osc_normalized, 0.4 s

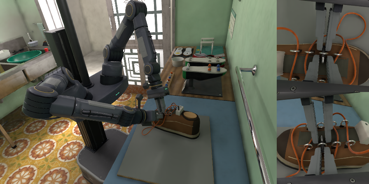R 524 -3 99, 24 82 -53, 90 2 43, 5. L 519 34 108, 41 -33 -85, -90 -2 -43, 14. Base. Camera 877 -568 672, -54 65 -53, 80 58 -11

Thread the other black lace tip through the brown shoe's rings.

[0.000, 0.000, 0.000, 0.000, 0.000, 0.000, 1.00, -0.003, -0.004, 0.001, 0.000, 0.000, 0.000, 1.00, 0.000, 0.000, 0.000]
